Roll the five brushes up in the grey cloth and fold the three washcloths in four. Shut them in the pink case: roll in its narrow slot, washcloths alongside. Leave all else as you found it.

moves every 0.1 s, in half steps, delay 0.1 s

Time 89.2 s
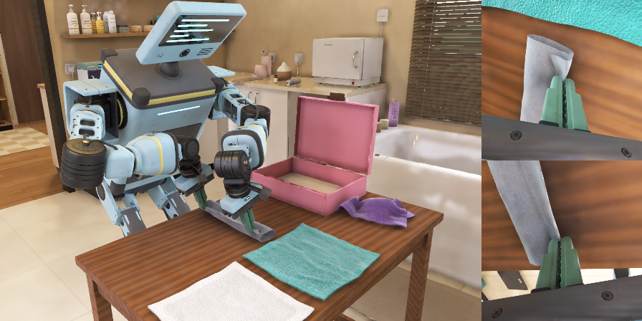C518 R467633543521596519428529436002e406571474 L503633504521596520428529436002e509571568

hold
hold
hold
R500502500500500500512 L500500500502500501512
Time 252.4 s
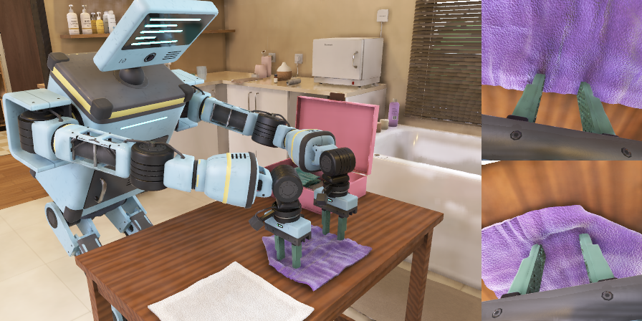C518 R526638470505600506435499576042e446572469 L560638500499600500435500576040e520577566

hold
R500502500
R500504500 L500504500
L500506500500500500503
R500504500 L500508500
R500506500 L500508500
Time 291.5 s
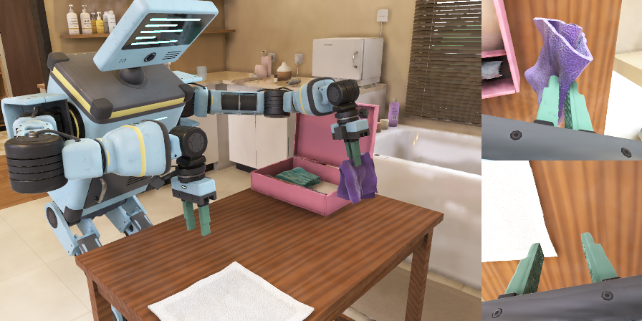C518 R471613466507599492431511572046e405555425 L584598536519596480546474415008e530564607

L549514556490478498500
L545518555488478499500
L527518545488482499500
L510518538488486496500
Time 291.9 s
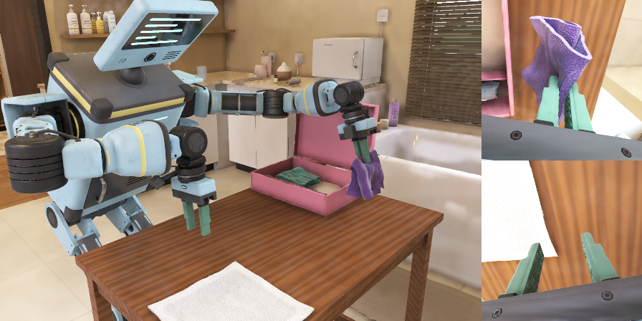C518 R471613466507599492431511572046e405555425 L594601547523594476558467426008e529566614

L489516541490490493500
L469518549490494493500
L459518552490498493500e467500594
L456520550490500493500
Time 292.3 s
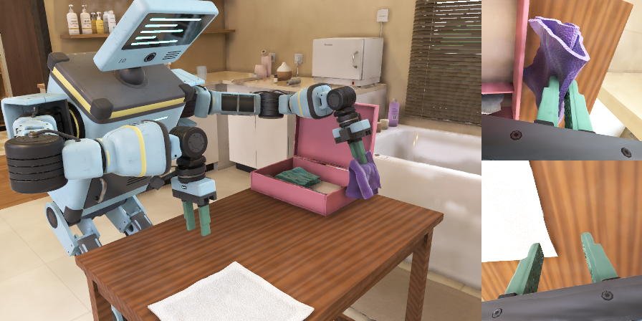C518 R471613466507599492431511572046e405555425 L592604556529591471562459433008e525569628

L455524547492500494500
L459526542493500495500
L464524538493500495500
L470522533495500497500
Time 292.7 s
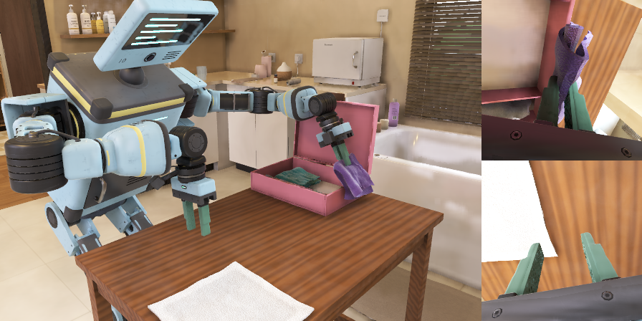C518 R471613466507599492431511572046e405555425 L583609567533588466560452436008e517568646

L477520526497500498500
L483516517497500498500
L490508510
hold
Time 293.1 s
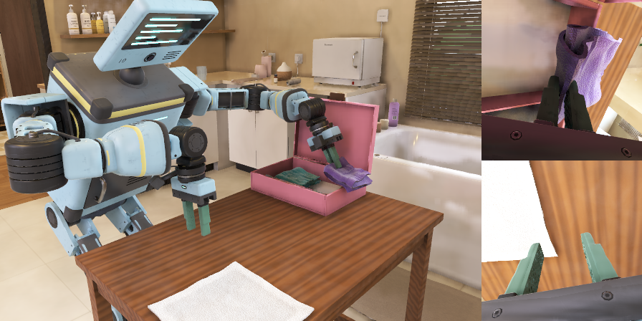C518 R471613466507599492431511572046e405555425 L578613572536586463559449437008e511565654

hold
hold
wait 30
L497500501
L493506507
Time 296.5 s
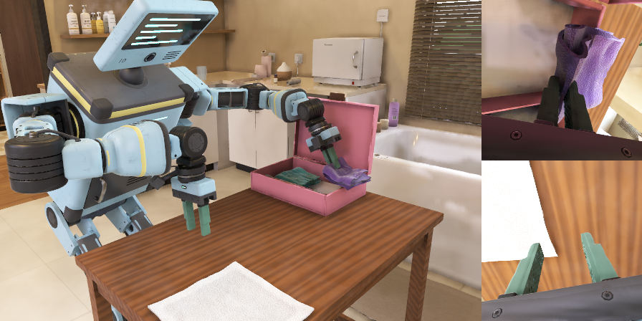C518 R471613466507599492431511572046e405555425 L577614573536586463559449438008e511565654

L485512514
L480522522498500499500
L475528526
L473532528498500499500
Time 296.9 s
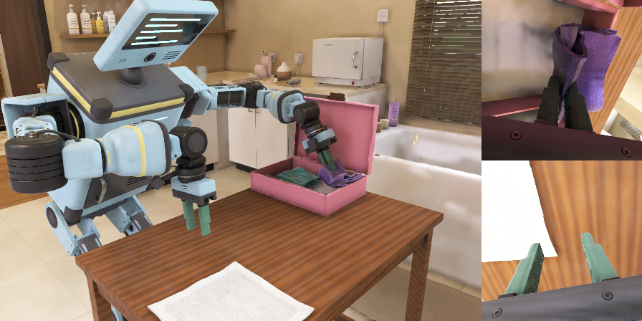C518 R471613466507599492431511572046e405555425 L574617576536585463559448438008e509564657

L475532526
L476536525
L478540521501500503500
L479542520502500504500
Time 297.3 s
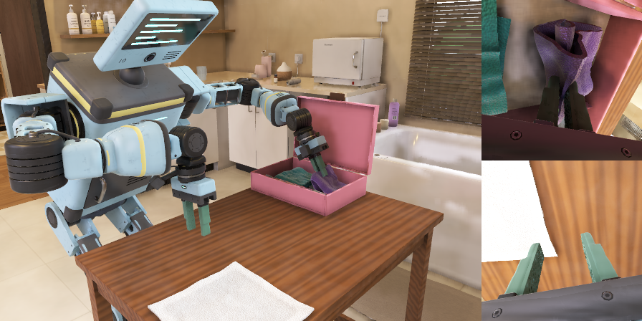C518 R471613466507599492431511572046e405555425 L568625582536585463559448438008e504560662

L482542519505500503500
L488534514503500502500
L492524509502500504500
hold
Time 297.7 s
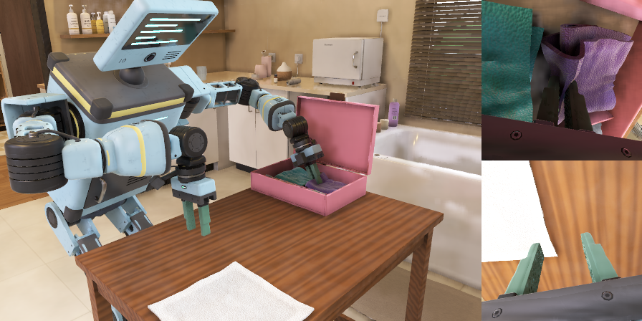C518 R471613466507599492431511572046e405555425 L565633585534587465560451437008e503560663

hold
L500502500
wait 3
L500498500502500501513
L500496500
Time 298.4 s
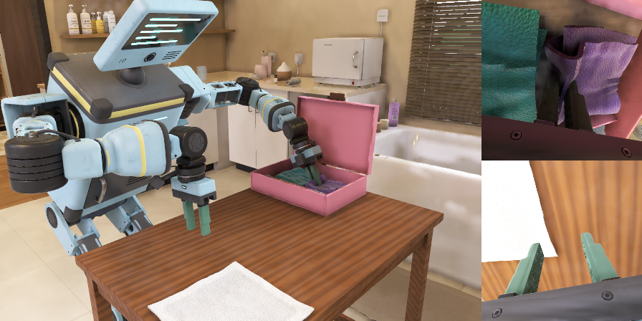C518 R471613466507599492431511572046e405555425 L565633585533587465560451436008e503560663

L501496498500500500500
hold
L500498500
hold
hold
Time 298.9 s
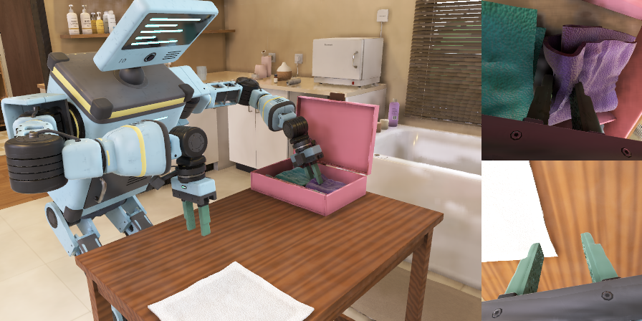C518 R471613466507599492431511572046e405555425 L565633585533588465560452436021e503560663

hold
L493480507505500503504
L486458513510500507508
L491438506516504511500
L496432495523510516504
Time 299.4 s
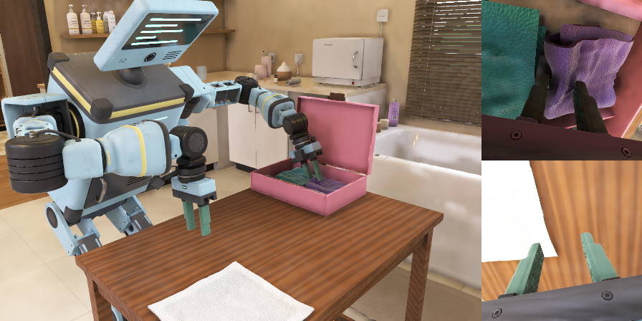C518 R471613466507599492431511572046e405555425 L564628587531590468561455435029e502559664

L500436483526516518500
L498444474525520517504
L497452466521526515500e548520445
L494458459519528511504e545516441
